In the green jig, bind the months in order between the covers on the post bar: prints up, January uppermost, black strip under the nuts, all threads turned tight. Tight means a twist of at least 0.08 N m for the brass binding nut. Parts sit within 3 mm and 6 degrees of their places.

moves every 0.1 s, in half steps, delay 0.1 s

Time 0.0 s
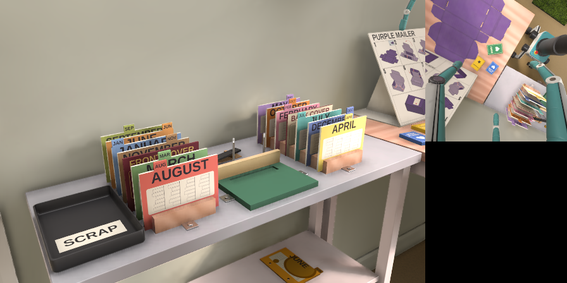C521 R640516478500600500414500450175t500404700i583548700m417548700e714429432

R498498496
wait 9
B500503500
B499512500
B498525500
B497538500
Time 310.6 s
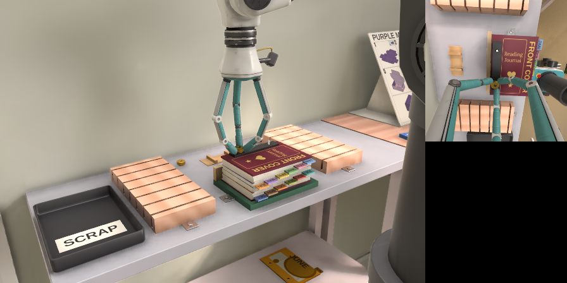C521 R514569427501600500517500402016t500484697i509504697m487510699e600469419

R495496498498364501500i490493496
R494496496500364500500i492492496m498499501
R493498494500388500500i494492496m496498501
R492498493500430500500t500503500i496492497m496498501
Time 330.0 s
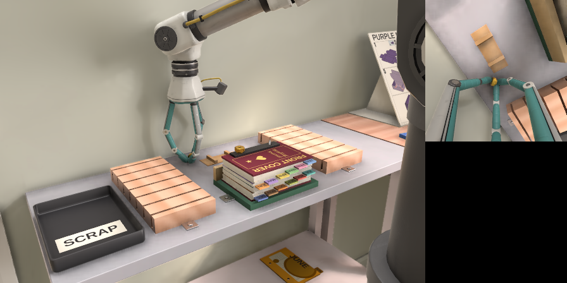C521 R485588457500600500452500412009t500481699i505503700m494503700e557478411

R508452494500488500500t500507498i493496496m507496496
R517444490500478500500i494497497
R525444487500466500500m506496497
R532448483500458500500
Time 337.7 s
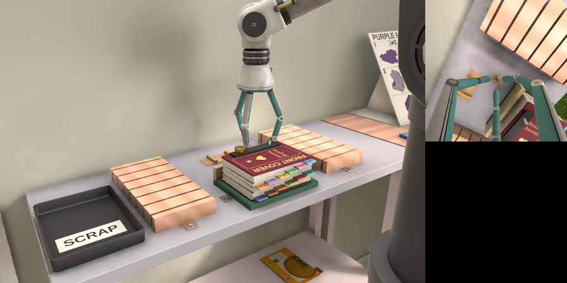C521 R524582458500600500554500416034t500476699i520512699m480512699e598469420

hold
R499498498500500500500
hold
hold
R501510497t500501500i498499500m502498500
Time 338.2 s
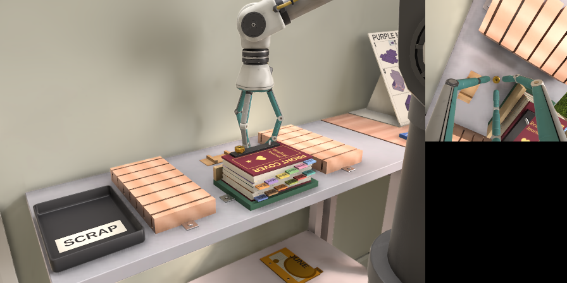C521 R524582458500600500552500415034t500476699i520512699m480512699e598469420

R502522499t500505499i493496498m507495498e488506499
R502532499t500504500i497498500m504498500
R500528500t500504501i497498501m504498501
R498518496t500503501i498499501m502499501
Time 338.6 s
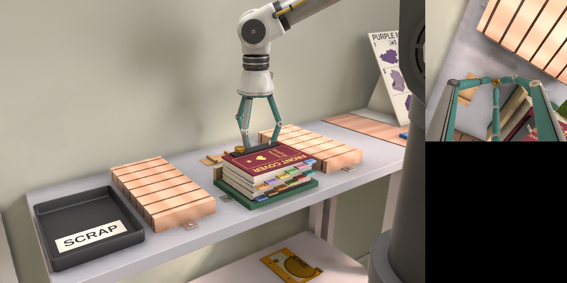C521 R524586458500600500552500415024t500480699i516509699m485509699e596470419

Rt500505500i497498500m504498500
Rt500506500i496497500m505497500
Rt500505500i496498500
Rt500501499i499499499m502499499
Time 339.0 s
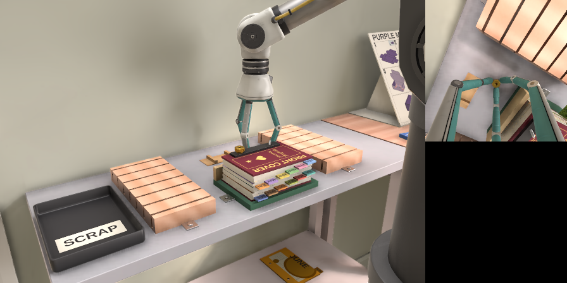C521 R524588458500600500552500415017t500485700i514508700m488508700e595471419

Rt500505498i493496497m507495497
R502496499t500508496i489494495m511493495
R501482497i490494496m510494496
R502462495500496500500
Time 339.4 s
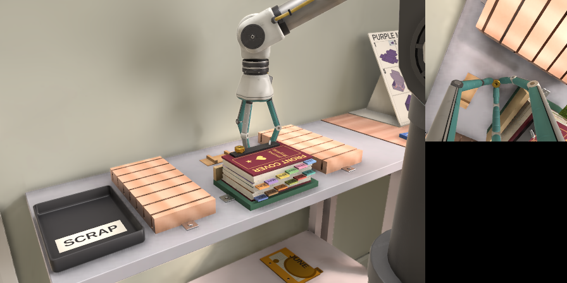C521 R524588458500600500552500415015t500486699i512507699m488507699e595471419

R502440490500488500500t500507498
R504424480500478500500
R508416470500466500500
R511414460500458500500
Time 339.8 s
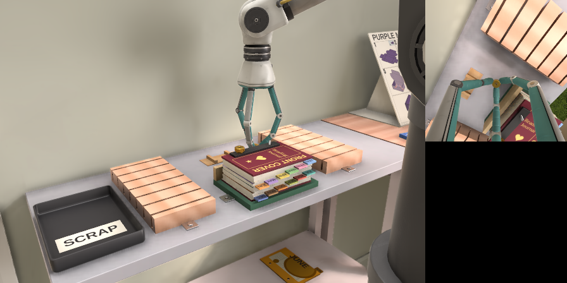C521 R525578456500600500559500419015t500486699i513507699m489507699e599467420

R516418447499452498500
R518432437499450498500
R522452427499450498500
R520474427500456500500
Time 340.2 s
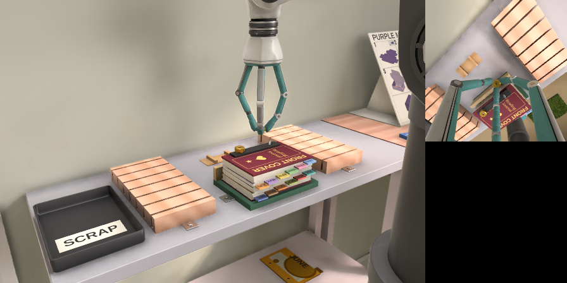C521 R527566448500600500578500438015t500486699i513507699m489507699e608460421

R519492435498462501500
R513500450498474501500
hold
hold
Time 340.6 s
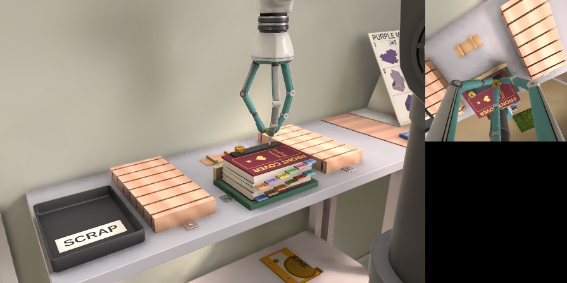C521 R530564438499600500590500455015t500486699i513507699m489507699e614458420

R500498496
Re499492503
hold
hold
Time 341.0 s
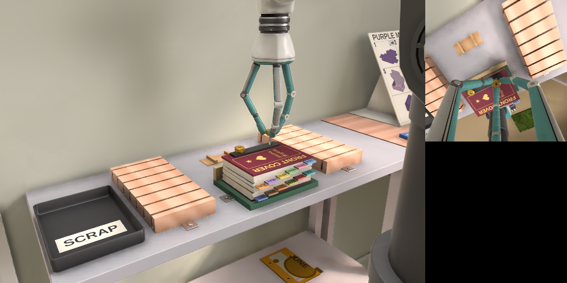C521 R530564437499600500590500456015t500486699i513507699m489507699e614458420

hold
R498500496t500508498i488494496m511492496
R498504496t500509497i487493495m512491495
R498508496t500510497i486493495m513491495
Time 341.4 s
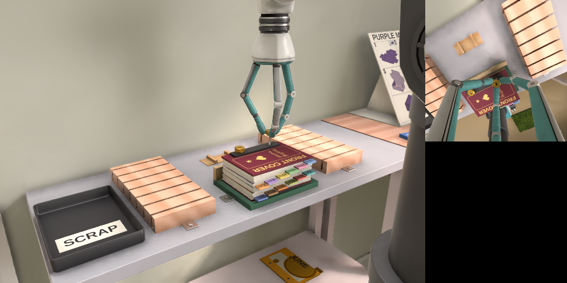C521 R530565437499600500590500456015t500486699i512507699m489507699e614457420

R498510496m513492495
R498512496i487493495
R498512496
R498512496
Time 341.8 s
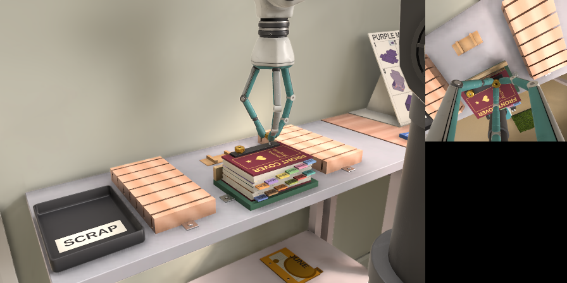C521 R530567437500600500590500456015t500486699i512507699m488507699e613458420

R498510496
R499506498
R499504498
R501502497
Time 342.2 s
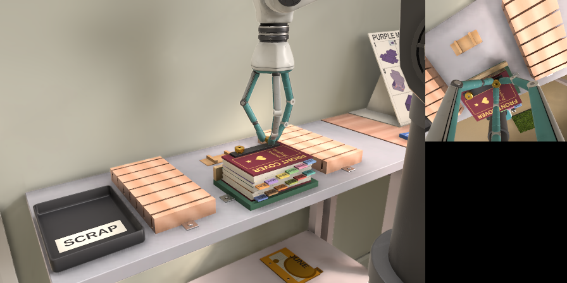C521 R530569437500600500590500456015t500486699i512507699m489507699e613459420

hold
hold
R501500497500544500500t500512496i485491494m516491493
R501500497500588500500i484490494m517491493
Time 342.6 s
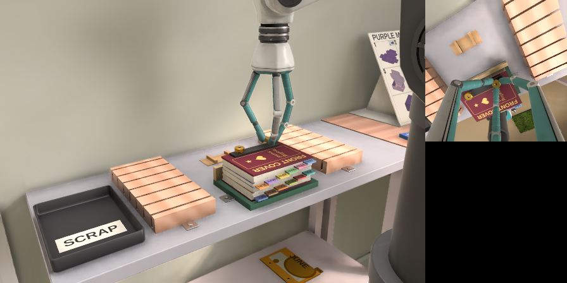C521 R530569437499600500590500456015t500486699i512507699m489507699e613459420

R501500497500624500500
R501500497500636500500m516490493
R501500497499640498500i483492493
R501500497499640498500m515489493e505518491
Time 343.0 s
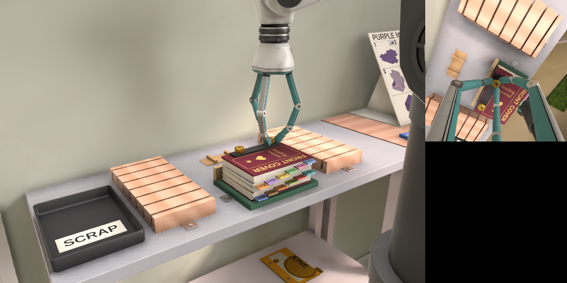C521 R530569437499600500542500409014t500486699i513506699m490507698e614463418

R499500498499640498500
R499500498502640499500
R501500497500640500500
R501500497500640500500
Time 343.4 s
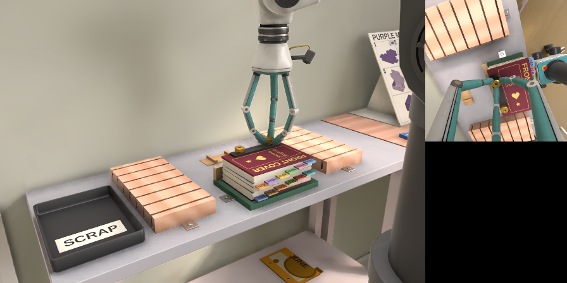C521 R530569437500600500463500407014t500486699i512506698m489507698e614466416

R501500497500640500500
R499500498500642500500
R500500496500642500500i483493494m515489494e503524488
R500500496500642500500
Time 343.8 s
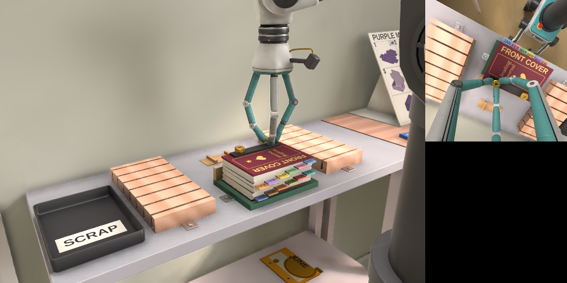C521 R530569438500600500407500463014t500486699i512506698m489507698e615471414

R500500496500640500500
R499500498500640500500
R499500498500640500500
R498500496500640500500e502526484
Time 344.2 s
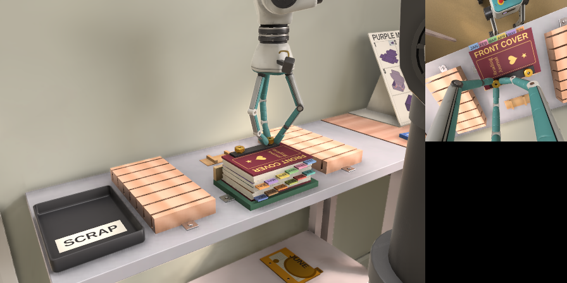C521 R530569437500600500409500542014t500487699i512507698m489507699e616475412

R498500496500640500500
R498500496500640500500
R498500496500640500500
R498500496500640500500
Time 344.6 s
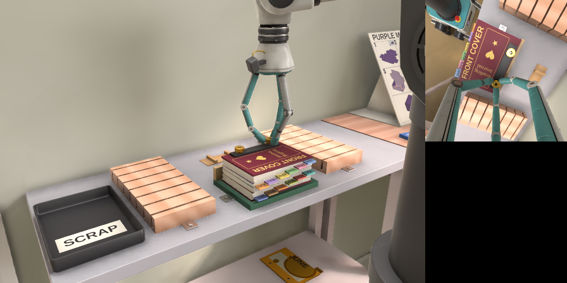C521 R530569437500600500468500595014t500487699i512507698m489507699e616480409

R499500498500640500500e499528478
R499500498500640500500i484491494m516489493
R499498498500640500500
R498500496500634500500
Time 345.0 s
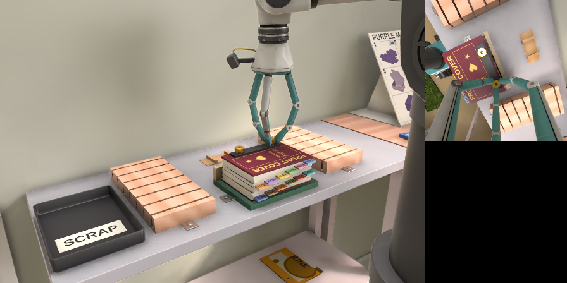C521 R530569437500600500546500589014t500486699i512507698m489507699e615485405

R498500496500598500500
R498500496500556500500t500509497i487494495m512492495
Rt500503500i496498499m504497499
R499500498502498499500t500499500i501500500m499500500
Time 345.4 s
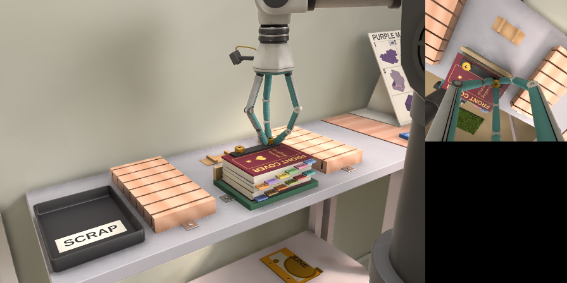C521 R530569437500600499585501552015t500486699i512507699m489507699e614490401

R499500498502454499500t500499500i501501500m499500500e507482515
R498498496500410500500t500498500i501501500m498501500
R499496498500376500500t500498500i501501500m498501500
R499496498500364500500t500497500i502501500m498502500
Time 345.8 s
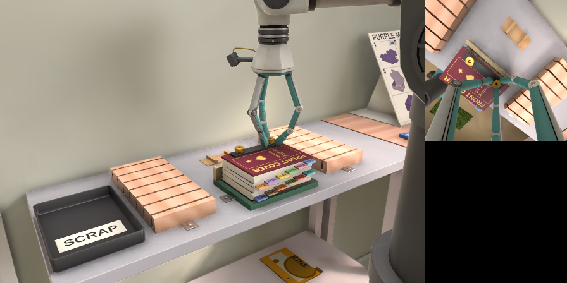C521 R530570437500600500566500575020t500484699i514509699m486508699e615488403

R498496496500360500500t500498500m497502500
R499496498500360500500t500498500i502501500e506462524
R499498498500360500500m498501500
R499498498498360501500t500499500i501501500
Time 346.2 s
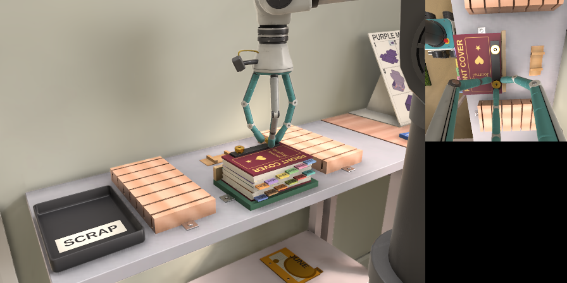C521 R530569437501600500491500600025t500481699i516510699m484510699e615483407

R499498498500360500500
R499496498500360500500t500499500
R501498497500360500500i501500500e502466519
R498496496500360500500
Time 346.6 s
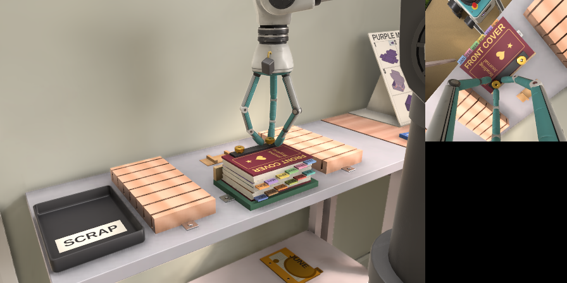C521 R530569437500600500422500562027t500480699i517510699m483510699e616478410

R499496498500360500500
R498496496500360500500
R501498497500360500500
R501498497500360500500
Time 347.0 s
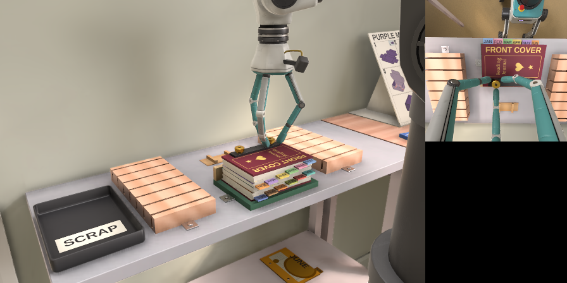C521 R530569437500600500401500486028t500480699i518510699m483510699e615473413

R501498497500360500500
R498496496500360500500e497468517
R498496496500360500500
R499496498500360500500
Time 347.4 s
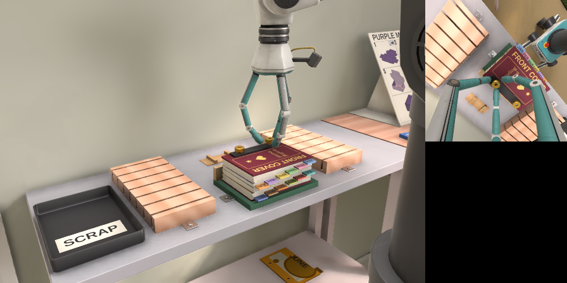C521 R530569437500600500442500419028t500480699i518510699m483510699e615469415

R500498496500360500500
R501498497500360500500
R499496498500360500500
R499496498500360500500
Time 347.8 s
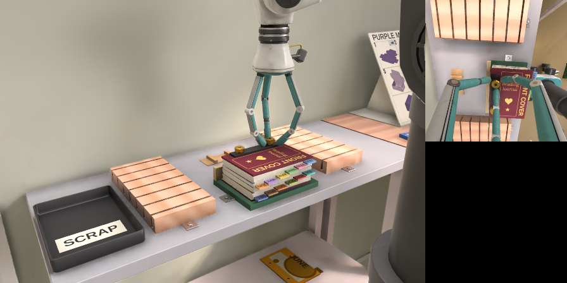C521 R530569437500600500518500402028t500480699i518510699m483510699e614464417

R498496496500360500500e494474511
R498498496501366502500t500502500i499499500m502499500
R498498496501404502500t500504500i497498500m503498500
R499498498500446500500m503498500
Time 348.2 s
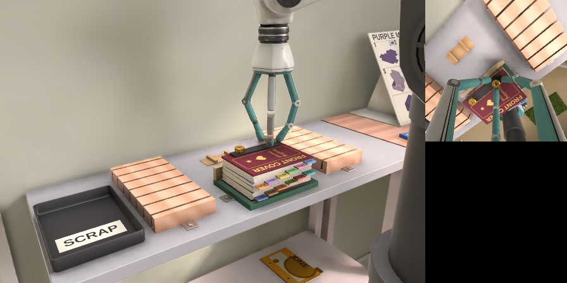C521 R530569437500600500583500444026t500481699i517510699m484510699e613461419

Rt500504500i497498500m503498500
Rt500504500i497498500m503498500
Rt500504500i497498500m503498500
Rt500499500i497498500m499500500
